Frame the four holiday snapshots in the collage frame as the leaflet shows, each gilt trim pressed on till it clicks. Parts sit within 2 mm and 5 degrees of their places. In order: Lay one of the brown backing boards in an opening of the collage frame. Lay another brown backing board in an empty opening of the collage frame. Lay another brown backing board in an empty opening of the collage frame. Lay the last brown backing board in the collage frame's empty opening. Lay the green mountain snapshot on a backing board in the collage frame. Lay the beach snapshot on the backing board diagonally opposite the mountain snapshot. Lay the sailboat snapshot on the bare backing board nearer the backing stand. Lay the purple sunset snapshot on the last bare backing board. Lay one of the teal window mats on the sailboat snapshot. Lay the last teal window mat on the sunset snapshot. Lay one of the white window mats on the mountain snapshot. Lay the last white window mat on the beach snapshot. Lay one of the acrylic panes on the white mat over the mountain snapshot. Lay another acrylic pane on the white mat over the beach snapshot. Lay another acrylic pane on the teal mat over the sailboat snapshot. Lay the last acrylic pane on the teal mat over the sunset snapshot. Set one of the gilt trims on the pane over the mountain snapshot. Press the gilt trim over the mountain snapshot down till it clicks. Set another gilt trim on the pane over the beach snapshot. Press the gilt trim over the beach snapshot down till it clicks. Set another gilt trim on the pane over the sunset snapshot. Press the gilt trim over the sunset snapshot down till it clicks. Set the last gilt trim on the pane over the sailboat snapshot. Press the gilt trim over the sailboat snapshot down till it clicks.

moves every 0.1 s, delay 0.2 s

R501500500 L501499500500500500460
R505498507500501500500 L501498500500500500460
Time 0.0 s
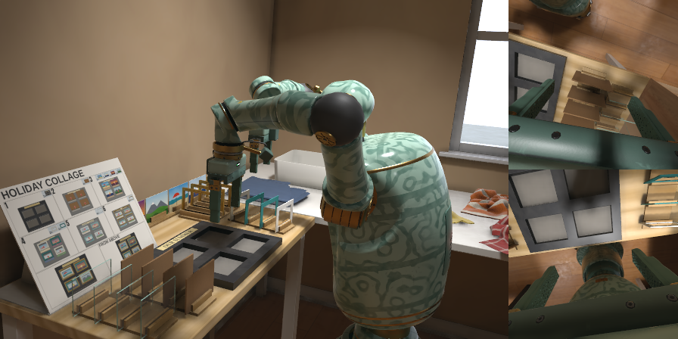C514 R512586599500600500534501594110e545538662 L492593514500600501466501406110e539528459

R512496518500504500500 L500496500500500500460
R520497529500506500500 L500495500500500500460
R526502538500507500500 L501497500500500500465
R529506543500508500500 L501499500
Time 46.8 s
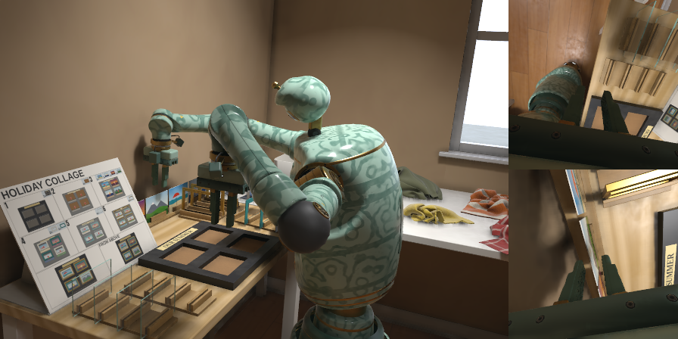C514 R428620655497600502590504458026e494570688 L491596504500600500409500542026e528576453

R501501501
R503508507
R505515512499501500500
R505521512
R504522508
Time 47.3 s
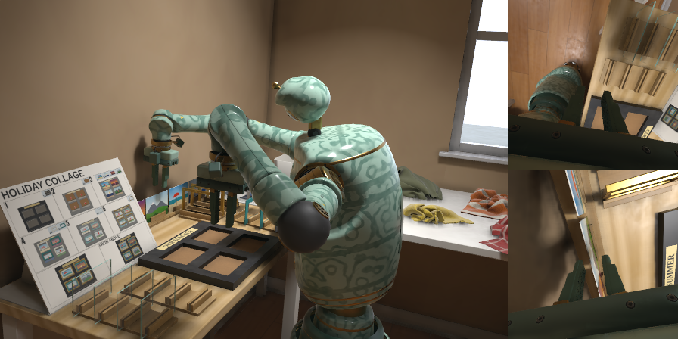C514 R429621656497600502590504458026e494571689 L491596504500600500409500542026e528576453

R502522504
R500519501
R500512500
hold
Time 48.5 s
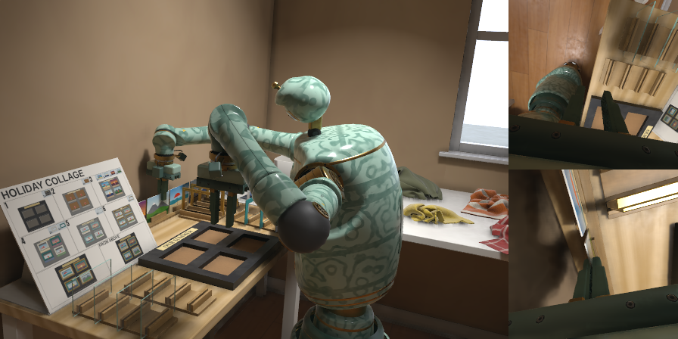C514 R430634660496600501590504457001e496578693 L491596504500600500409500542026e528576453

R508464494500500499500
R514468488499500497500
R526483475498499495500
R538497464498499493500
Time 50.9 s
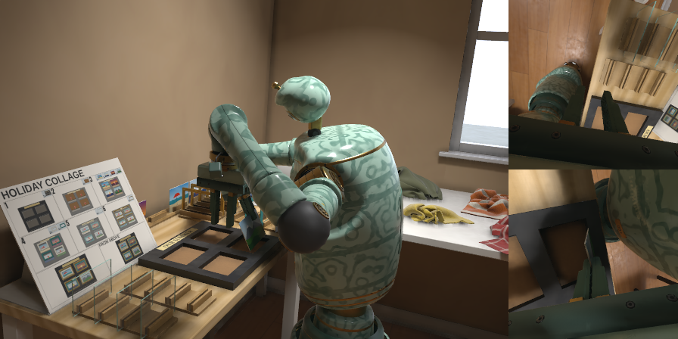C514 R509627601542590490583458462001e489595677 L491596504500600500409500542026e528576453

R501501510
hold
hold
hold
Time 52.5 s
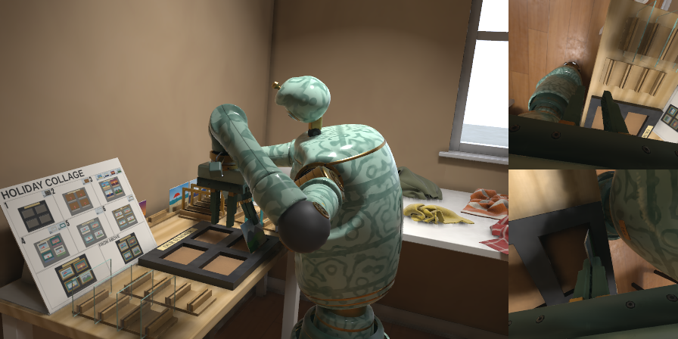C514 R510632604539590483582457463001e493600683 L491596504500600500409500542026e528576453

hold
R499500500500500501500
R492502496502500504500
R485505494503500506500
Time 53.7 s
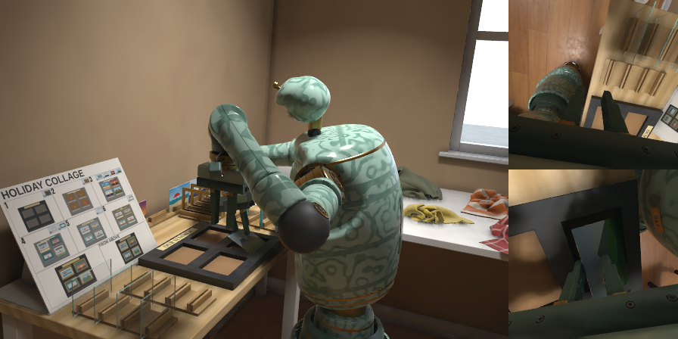C514 R501642605526596488587471460026e492599683 L491596504500600500409500542026e528576453

R492500504502500504500
R497499502
hold
hold
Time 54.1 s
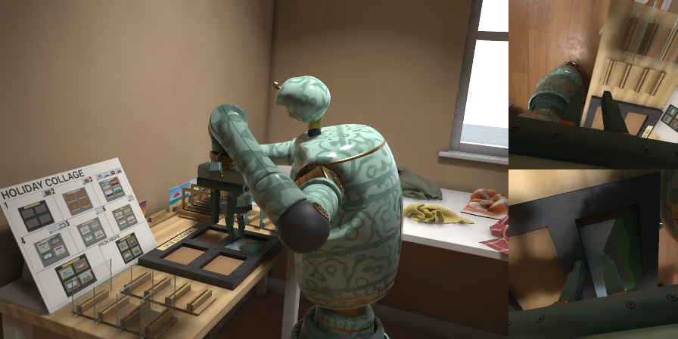C514 R497645606519598491589479460026e492597683 L491596504500600500409500542026e528576453

R500495491501500502508
R500491481502500504500
R500493474503500506500
R500497472503500507500
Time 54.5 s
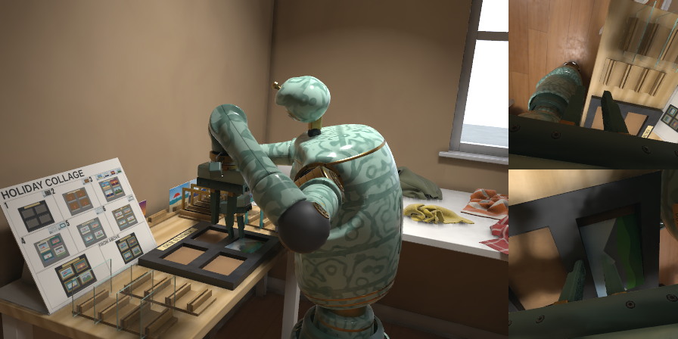C514 R497644605518598492589480459033e491596681 L491596504500600500409500542026e528576453

R500499471502500507500e489498464
R499500470502500507500
R500501470503500507500
R500501472503500507500
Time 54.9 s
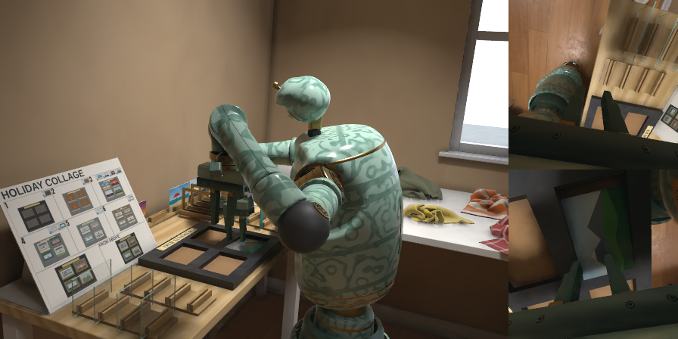C514 R497642594509600496591490459034e485593668 L491596504500600500409500542026e528576453

R500507479502500505500
R500513489
R501510498
R502503504499500501500
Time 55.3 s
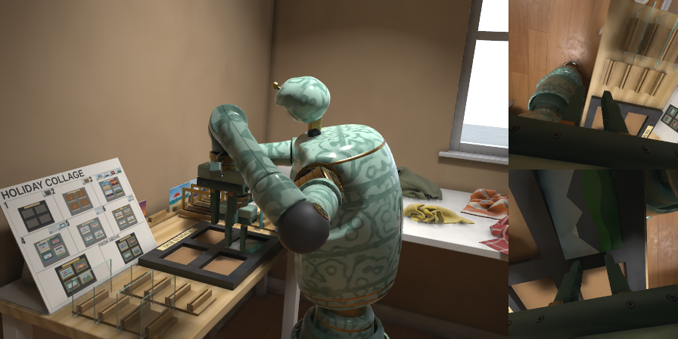C514 R496643583500600500591500459034e483591653 L491596504500600500409500542026e528576453

R504500507
R504500507
R504500507
R503500507
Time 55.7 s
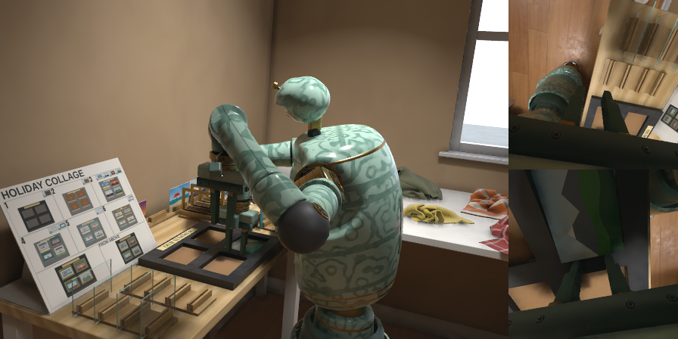C514 R497646583499600500591501459034e483593654 L491596504500600500409500542026e528576453

hold
R501499502
R501496500
R501492501
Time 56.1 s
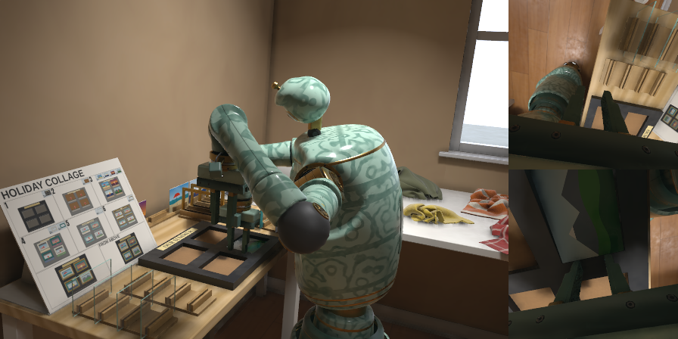C514 R498646585499600499591501458034e483593656 L491596504500600500409500542026e528576453

R503492509
R505494519
R507495526
R508495527
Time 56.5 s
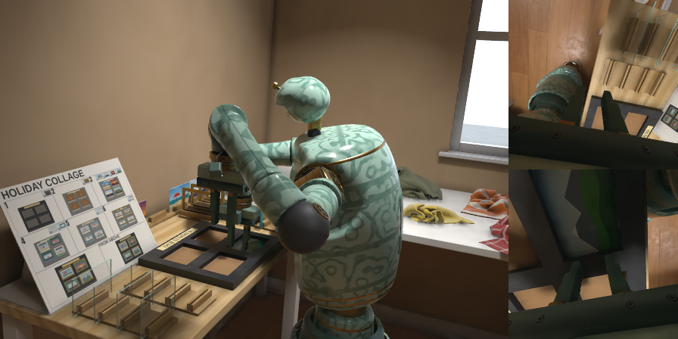C514 R498644587499600500591501459034e483592657 L491596504500600500409500542026e528576453

R508495525e505501524
R507496522
R504498514
hold
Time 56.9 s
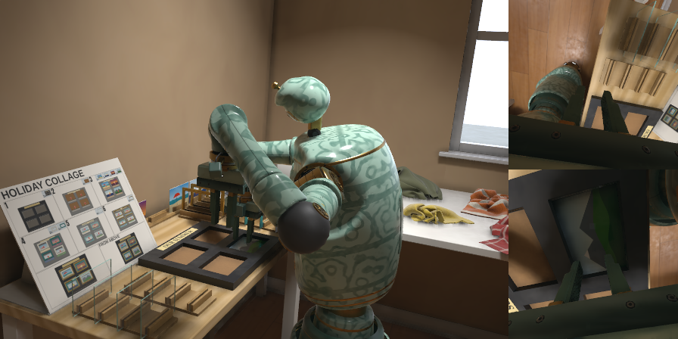C514 R501642597499600499591501459034e485591668 L491596504500600500409500542026e528576453

hold
hold
R493492510500500500492
R484484522
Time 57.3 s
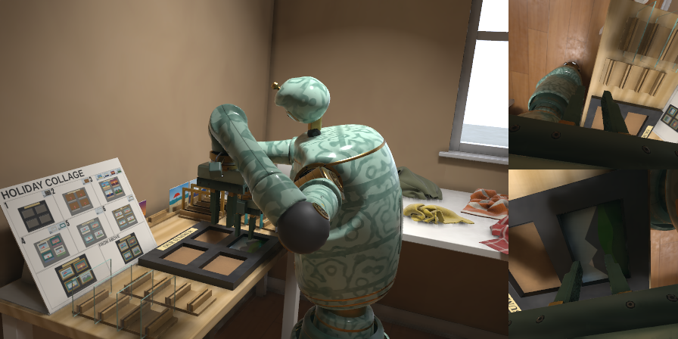C514 R502641601499600500591501459034e486591671 L491596504500600500409500542026e528576453

R476481533
R472483539501500500500
R470484543
R469483543
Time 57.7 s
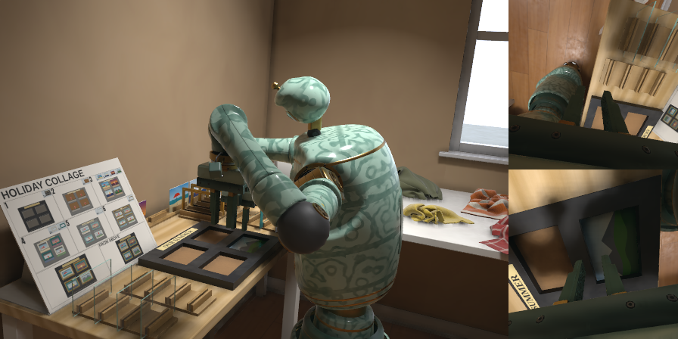C514 R497636609499600499591501459026e489587681 L491596504500600500409500542026e528576453

R469483543
R469484543501501501500
R469484543
R468484543
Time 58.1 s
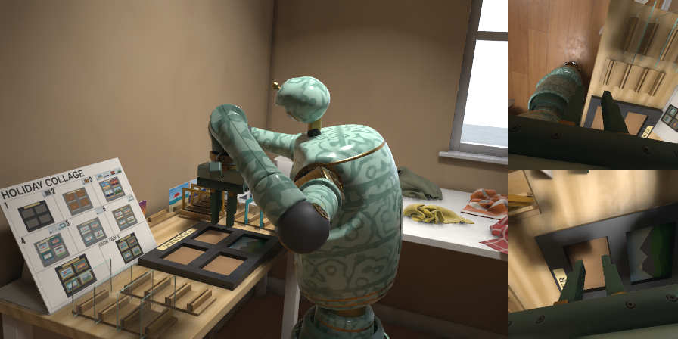C514 R484630627499600500591501459026e499579697 L491596504500600500409500542026e528576453

R468484543
R469484542
R469484543501500501500
R468486543
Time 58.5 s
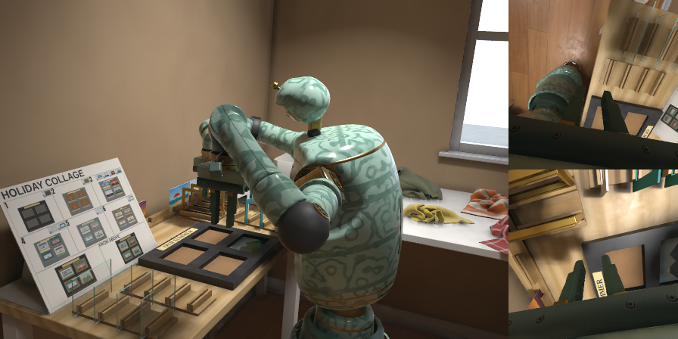C514 R470623645498600500591501458026e508574706 L491596504500600500409500542026e528576453

R468490544
R467495544501501501500
R467502545
R468506543
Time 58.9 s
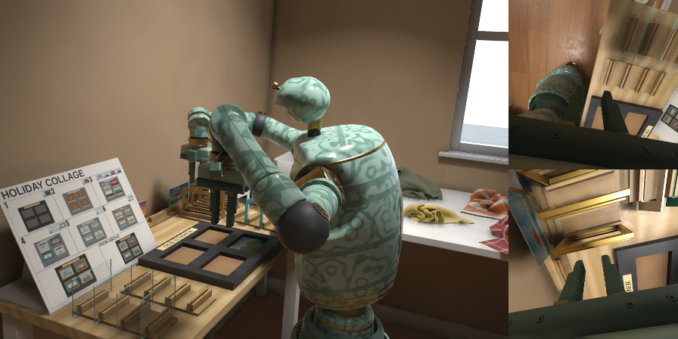C514 R458617663498600500591502458026e513570710 L491596504500600500409500542026e528576453

R473509537501500501500
R480509528
R488506515
hold
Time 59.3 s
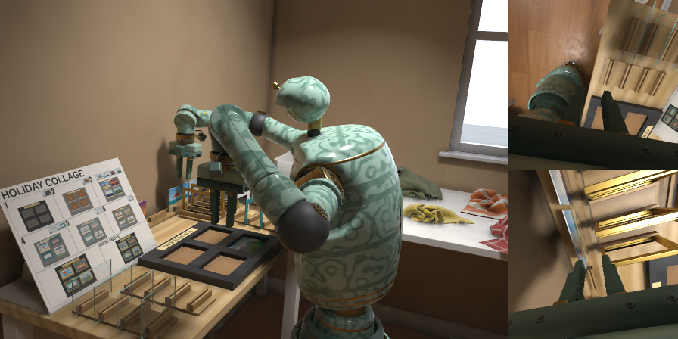C514 R445619681498600500590502457026e512570709 L491596504500600500409500542026e528576453

R500500500501500501500
hold
hold
R499511500
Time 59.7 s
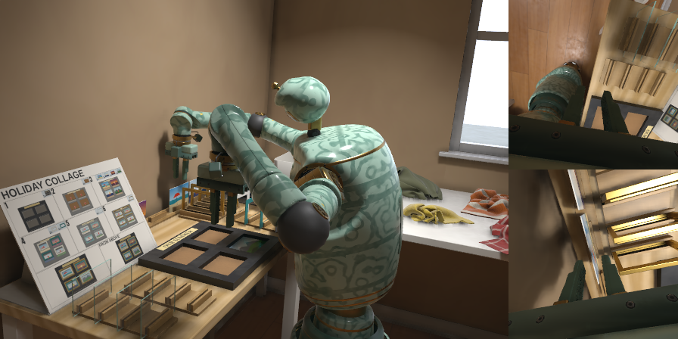C514 R442621685497600501590503458026e511571709 L491596504500600500409500542026e528576453

R499523501
R499528502
R499525502
R500515500
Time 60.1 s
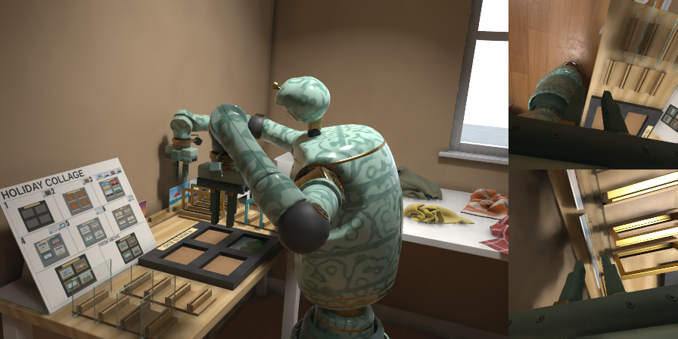C514 R442625685497600501590503457026e511573709 L491596504500600500409500542026e528576453

hold
hold
R500499500500500500474
hold
